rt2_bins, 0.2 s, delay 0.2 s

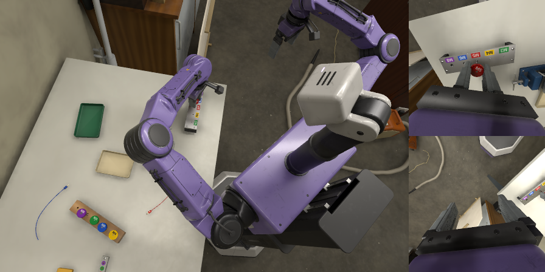R 367 -337 268, 0 0 -100, 0 100 0, 94. L 470 -18 90, 0 0 -100, -31 95 0, 29. Base. Camera 110 334 949, 24 -30 -92, -66 -75 7

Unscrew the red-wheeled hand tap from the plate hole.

0 128 128 128 128 128 128 0 128 128 128 129 128 172 193 128 128 128
